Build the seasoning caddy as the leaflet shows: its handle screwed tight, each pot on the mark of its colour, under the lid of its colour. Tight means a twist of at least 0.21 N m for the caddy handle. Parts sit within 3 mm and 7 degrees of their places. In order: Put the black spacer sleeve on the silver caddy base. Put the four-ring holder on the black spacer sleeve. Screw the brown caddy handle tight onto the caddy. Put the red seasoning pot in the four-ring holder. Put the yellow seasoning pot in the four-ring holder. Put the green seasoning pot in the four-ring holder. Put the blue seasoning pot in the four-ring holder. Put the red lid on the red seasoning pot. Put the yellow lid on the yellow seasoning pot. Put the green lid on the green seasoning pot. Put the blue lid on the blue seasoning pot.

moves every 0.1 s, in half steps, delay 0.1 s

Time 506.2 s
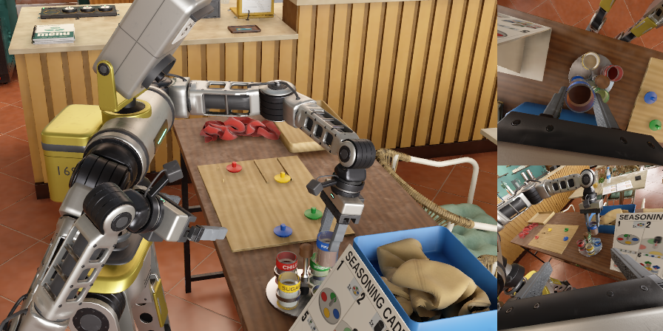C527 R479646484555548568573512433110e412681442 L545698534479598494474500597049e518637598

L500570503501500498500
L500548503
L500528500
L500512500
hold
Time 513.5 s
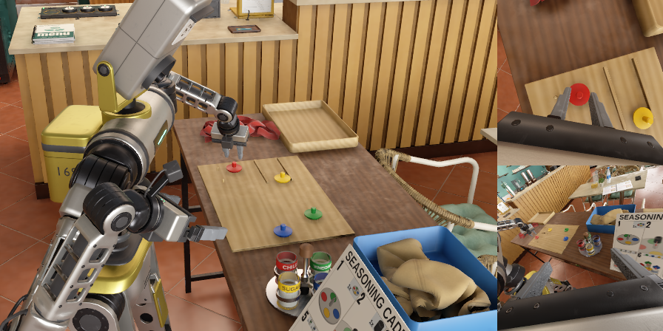C527 R479646484555548568573511433110e412681441 L490724701511591541597500474035e420642679

L501540498
L500532500
L501518498
hold
L500502500
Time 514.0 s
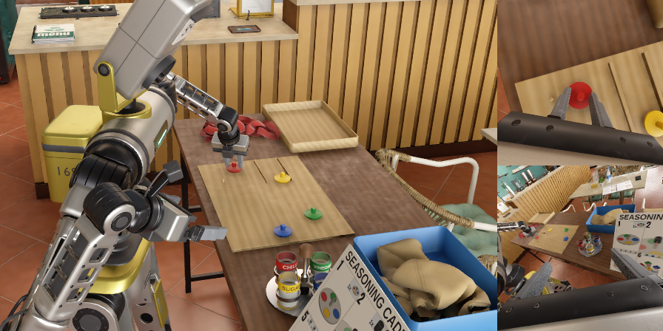C527 R479646484555548568573512433110e412681441 L491730701511591541597500474035e424642680

L500500500500500500466
hold
hold
hold
hold
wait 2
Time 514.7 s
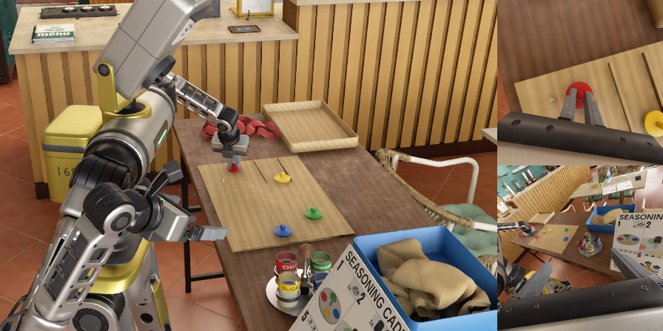C527 R479646484555548568573512433110e412681441 L491730701511591541597500474013e424642680

hold
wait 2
L502490501e490506497
L506478499500502500500
L520464491500506500500
L539454483499508502500
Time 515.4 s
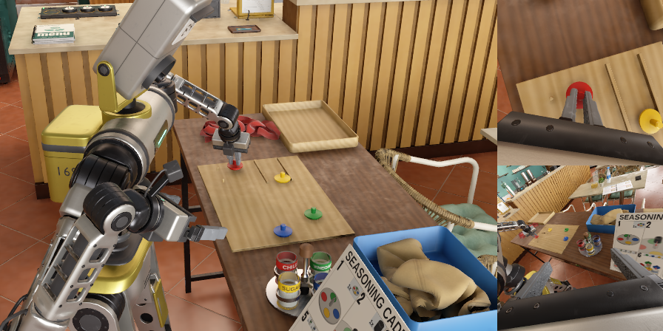C527 R479646485555548568573511433110e412681441 L492726700512591541596500472013e422642680

L569448471500514500500
L591450463500520500500e556500514
L600452457500524500500e570504512
L605452455500524500500
L606454454500524500500
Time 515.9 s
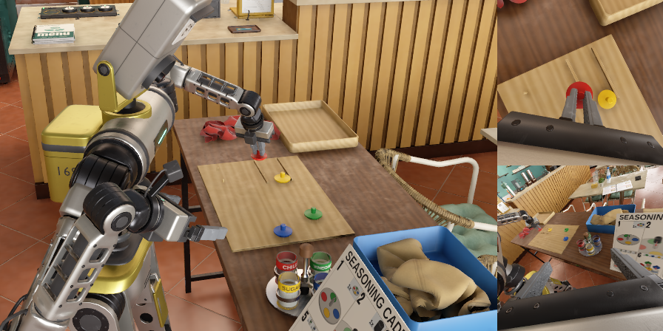C527 R479646484555548568573511433110e412681442 L516712690518591538589500455013e438641683

L602456449500524500500
L587464436500524497500
L569474420500524497500
L549486401500524500500
L534494387500524500500
